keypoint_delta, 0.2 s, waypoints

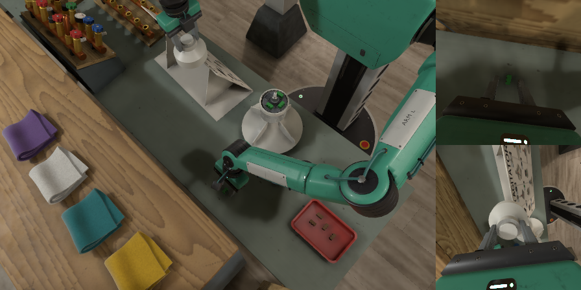R -169 713 634, 1 100 0, 78 -1 63, 51. L -89 1056 283, -24 94 -23, -69 0 73, 42. Camera 1076, -10 92 39, 99 11 0

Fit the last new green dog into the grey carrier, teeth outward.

R500500500508499506493499494 L491489492516507513517507514
